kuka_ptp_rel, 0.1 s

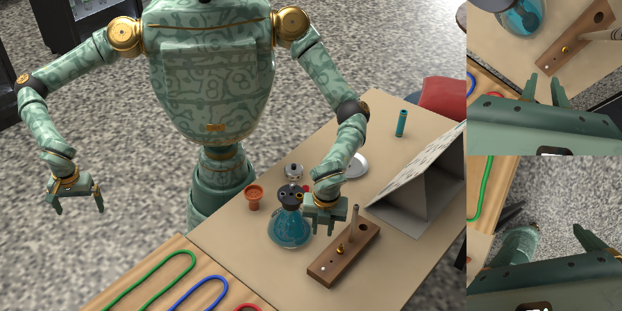R joints 51 68 -59 105 104 -101 64, 415 -390 213, 0 0 -100, 0 -100 0, 110. L joints 50 34 -43 81 95 -124 -121, 514 286 186, -3 0 -100, 22 98 -1, 28. Torso joints 387. Base. Camera 1341 94 1213, -75 -3 -67, 1 100 -6

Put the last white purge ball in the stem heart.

L: PTP_REL {A1 -0.45, A2 -2.01, A3 0.04, A4 -5.21, A5 -4.39, A6 4.91, A7 -5.18}
